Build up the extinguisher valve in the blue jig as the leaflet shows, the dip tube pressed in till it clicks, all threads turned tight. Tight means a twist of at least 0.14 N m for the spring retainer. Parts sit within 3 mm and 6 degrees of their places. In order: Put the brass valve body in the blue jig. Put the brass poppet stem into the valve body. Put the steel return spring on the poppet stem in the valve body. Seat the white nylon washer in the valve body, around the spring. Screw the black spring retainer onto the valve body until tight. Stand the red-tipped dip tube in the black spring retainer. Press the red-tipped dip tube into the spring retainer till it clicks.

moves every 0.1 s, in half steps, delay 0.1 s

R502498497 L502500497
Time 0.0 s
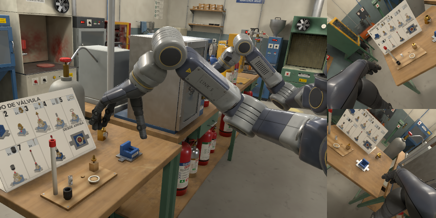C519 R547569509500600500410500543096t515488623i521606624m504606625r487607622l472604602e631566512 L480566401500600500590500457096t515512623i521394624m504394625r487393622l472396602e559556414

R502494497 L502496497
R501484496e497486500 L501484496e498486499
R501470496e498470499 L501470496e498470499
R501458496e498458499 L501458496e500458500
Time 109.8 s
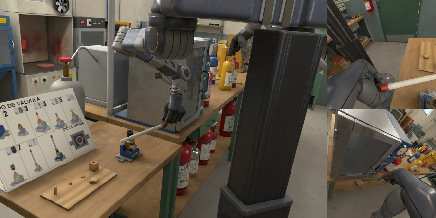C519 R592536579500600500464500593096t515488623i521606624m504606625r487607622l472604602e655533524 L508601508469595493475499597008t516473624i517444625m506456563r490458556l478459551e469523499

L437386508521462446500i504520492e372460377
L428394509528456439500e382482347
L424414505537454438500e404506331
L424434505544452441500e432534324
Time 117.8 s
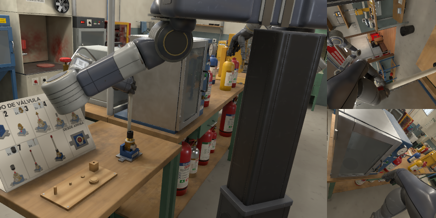C519 R592536579500600500464500593096t515488623i521606624m504606625r487607622l472604602e655533524 L473574516534548581408498540004t518470624i517447626m506455563r490457556l478458551e443549413

L507500498
L507500498
L505500496
Le496494502
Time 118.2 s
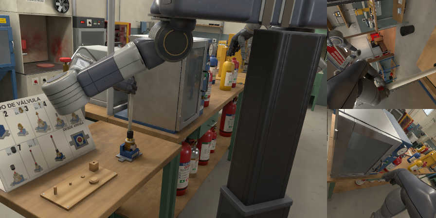C519 R592536579500600500464500593096t515488623i521606624m504606625r487607622l472604602e655533524 L474574516534548581408498540004t518470624i517447626m506455563r490457556l478458551e443549412

L502498497
hold
L501500498
L501500498
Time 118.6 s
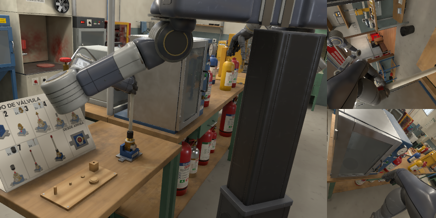C519 R592536579500600500464500593096t515488623i521606624m504606625r487607622l472604602e655533524 L474574516534548581408498540004t518470624i517447626m506455563r490457556l478458551e443548412

hold
hold
L501502498
L501504498
L500506497
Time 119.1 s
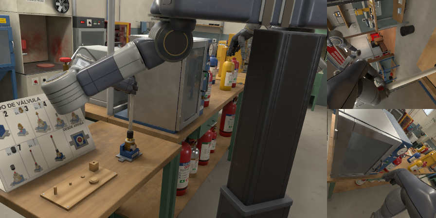C519 R592536579500600500464500593096t515488623i521606624m504606625r487607622l472604602e655533524 L474574516534548581408498540004t518470624i517447626m506455563r490457556l478458551e443549412

L500506497
hold
L502500497
hold
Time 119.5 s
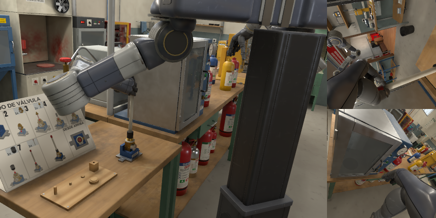C519 R592536579500600500464500593096t515488623i521606624m504606625r487607622l472604602e655533524 L474576516534548581408498540003t518470624i517447626m506455563r490457556l478458551e443549412

hold
L498502499
L498506499500500497500
L497508498
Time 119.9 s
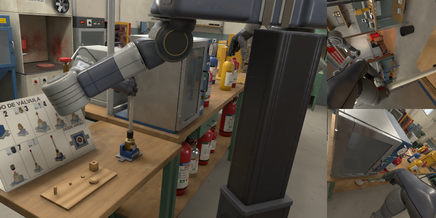C519 R592536579500600500464500593096t515488623i521606624m504606625r487607622l472604602e655533524 L474576516534548581408498540003t518470624i517447626m506455563r490457556l478458551e443549412

L497510498500500497500
L497508498
L498506499501500498500
hold
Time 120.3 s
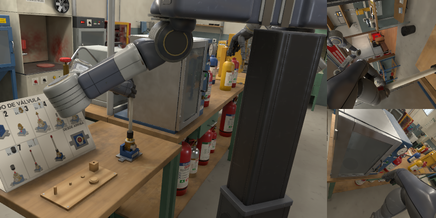C519 R592536579500600500464500593096t515488623i521606624m504606625r487607622l472604602e655533524 L473578516535548580408500540003t518470624i517447626m506455563r490457556l478458551e444551413

L500500497
hold
hold
L501500498t499494498i501508497
Lt500498499i500503499
